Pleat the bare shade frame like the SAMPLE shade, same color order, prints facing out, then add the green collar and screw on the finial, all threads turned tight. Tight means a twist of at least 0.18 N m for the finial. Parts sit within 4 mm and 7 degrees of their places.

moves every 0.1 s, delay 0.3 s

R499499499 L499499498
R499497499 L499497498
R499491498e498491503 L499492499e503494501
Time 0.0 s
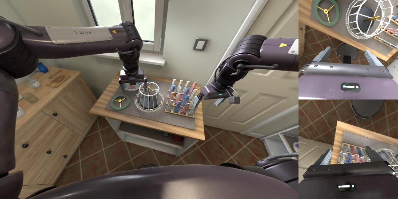C551 R574608326500600500401500489110e614513267 L479606349500600500599500511110e429521296

R499483498e499483503 L499484499e503485502
R499477498e498478503 L499478498e503479501
R499474498e498477501 L499474497e503479500
R499475498e498478502 L499475498e503480501
R499478499e498478503 L498478499e503480501
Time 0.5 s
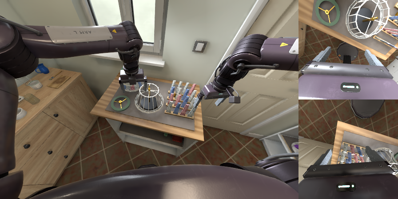C551 R574608326500600500401500489110e614513267 L479605349500600500599500511110e429521295

R500479499e498478503 L499479499e503481501
R500478499e498479503 L499479499e503481501
R499479498e498479503 L499480498e503481501
R499481498e498480503 L499480498e502482501
R499481498e498480504 L499481498e502483502
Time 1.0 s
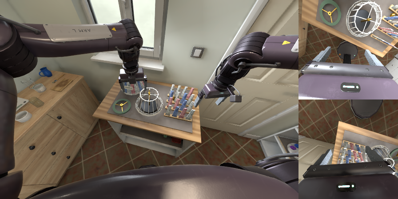C551 R574606326500600500401500489110e614513266 L480604349500600500599500511110e429520295

R499485498e498481505 L498485498e502484503
R499492498e498487505 L499492498e503490502
L499498499
hold
hold
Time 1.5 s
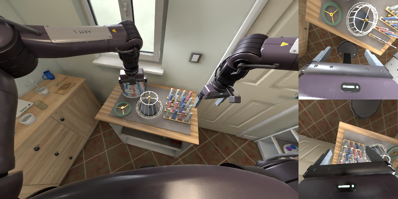C551 R574608326500600500401500489110e614513267 L479605349500600500599500511110e429521296

hold
hold
B503500498
B510500493
B520500486
B529500481
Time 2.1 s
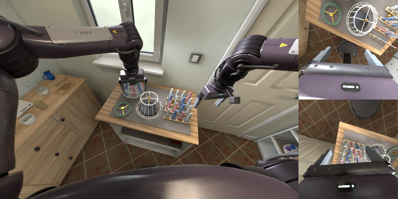C551 R574608326500600500401500489110e614513267 L479605349500600500599500511110e429521296

B535500477
B539500474
B541500472
B541499472
B538499474
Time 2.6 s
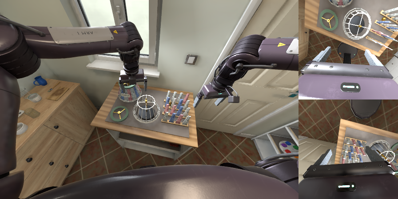C551 R574608327500600500401500489110e614513269 L480606350500600500599500511110e430521299

B533500477
B526500482
B518500488
B509500494
hold
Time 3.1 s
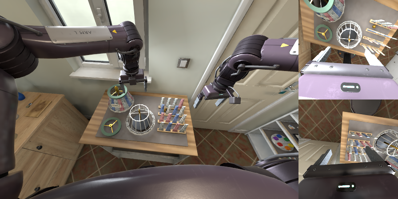C551 R574608325500600500401500489110e614513266 L480606349500600500599500511110e429521296

hold
L499499496
hold
hold
hold
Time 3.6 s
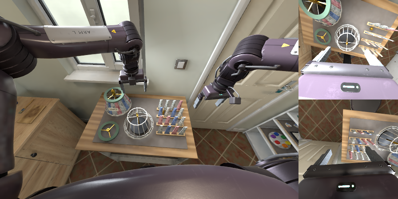C551 R574608325500600500401500489110e614514267 L480605349500600500599500511110e429521295

hold
hold
hold
R500500496500500500460 L497499497
R503506494500500500460 L490500497e498497498
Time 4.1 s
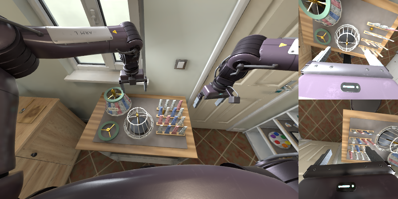C551 R574608325500600500401500489110e614513266 L479606349500600500599500511110e429521295

R507513490500498500460 L480500497500498500500e491492494
R515525480500493500500 L464499496500494500500e477495491
R522535471500488500500 L449499493500490500500e465499488
R524539468501481500460 L443499491500486500500e462501485
R524539468501475499460e515523478 L442499491500483500500e464503483
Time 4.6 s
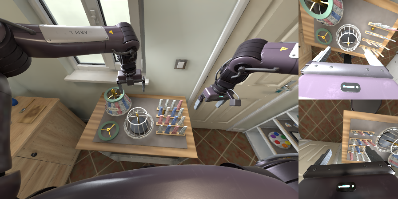C551 R577613323500600500401500486107e618518264 L473606348500600500599500513110e423519292

R522542468500471499460e506507485 L440500492500481500500e465504481
R518545468500469499464 L437499492500481500500e467505480
R503542477500470499500 L437500492500482500500e470506480
R484533491500474500500 L442500493500486500500e476505481
R477521500500480500500e511562506 L459500495500491500500
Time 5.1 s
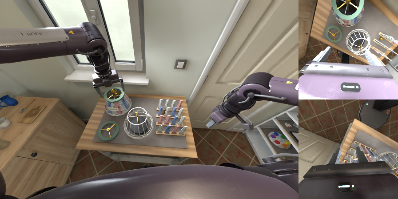C551 R589636307499600500416500445035e625527254 L442605345500600500591500543110e401520282

R483508504500488500500e511572493 L481500497
R489501504500492500500e503578487 L494498498
R488500504500491500500e496567496 L497498497500500501500
R486501502500491500500e494537507 L495499497
R484499505501491500500e494515515 L493500498
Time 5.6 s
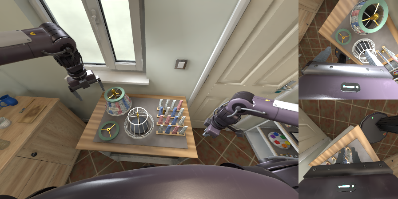C551 R583649305499600500443500418020e630557253 L421606343501600500581499558110e393521274

R484499506500492499500e495509518 L493500499
R484500506500492499500e494506520 L494500499
R483500507500491500500e494503521 L496499499
R481500508500490500500e493502524 L499499498
R480499509500489500500e491502526
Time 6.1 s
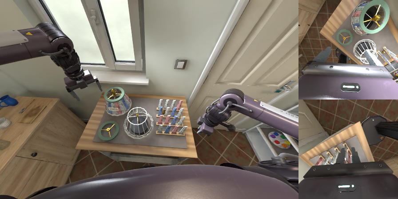C551 R575649308500600500457500410020e627567260 L418606343500600500581500558110e392521274

R479499509500489500500e489501527
R478499509500489500500e488500527
R475501511501489500500e486501528
R467508515501489500500e478504536
R464517516500490500500e473505539
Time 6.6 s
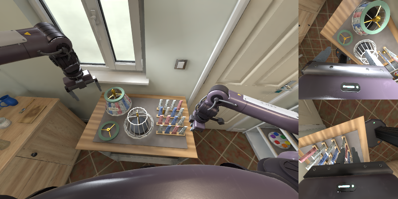C551 R564650313500600500477500403020e621567274 L417606342500600500581500558110e392521274

R475525511500494500500e478502529
R489528505500498500500
R497523500
R500516497
R501507498
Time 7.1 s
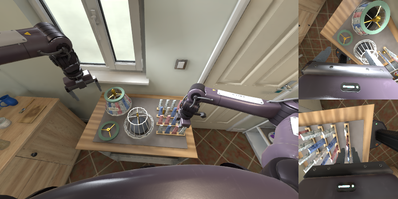C551 R549658320500600500493500400020e612569288 L417606342500600500581500558110e392521273

hold
hold
hold
hold
hold
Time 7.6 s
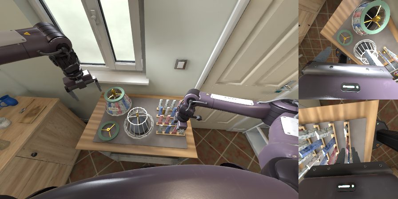C551 R549664321500600500493500400020e610571289 L417605342500600500581500558110e392521273

R501498498 L500499497
hold
R500499498
hold
hold
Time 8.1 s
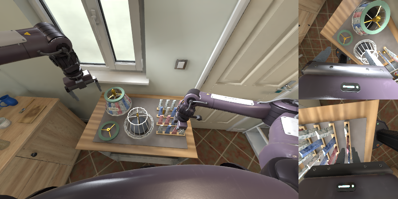C551 R549664320500600500493500400020e611571288 L417606342500600500581500558110e392521273

R500500499500500500480
hold
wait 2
R500499499
hold
hold
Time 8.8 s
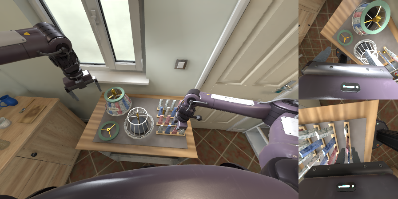C551 R549664320500600500493500400014e611571288 L417606342500600500581500558110e392521273

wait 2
R500498499
R500495499
R500489499
R500480499500499500500e501487504
R500468500500497500500e502475506
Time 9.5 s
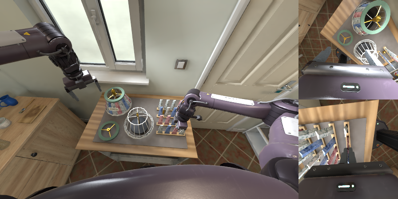C551 R549664320500600500493500400004e611571288 L417606342500600500581500558110e392521273

R498458503500493499500e499470509
R495450508500483498500e493462514 L500499498
R491447513499473497500e484454520 Le502501503
R487451518498467496500e474450523
R482459521498464496500e468449522
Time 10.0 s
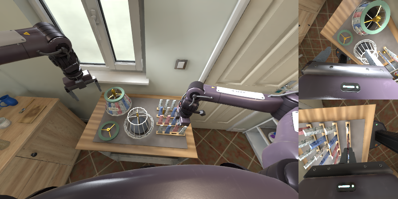C551 R548647322500600500502500400004e611557292 L417605342500600500581500558110e392521273

R476465523498463496500e457447521
R471471524498463496500e449448518
R465479524497463497500e444462517
R459487522496463497500e442480518
R455497518496463497500e440494518
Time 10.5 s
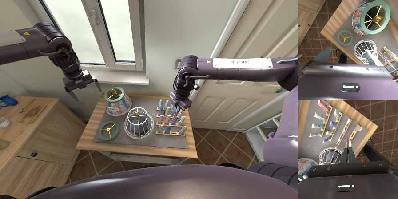C551 R538624333508600499562494422004e592528302 L417606342500600500581500558110e392521273

R454507514496463497500e439502515
R455516511495463497500e438509512
R457522508494465497500e439514508
R462528504495469498500e445520505
R470531502496475498500e456526503
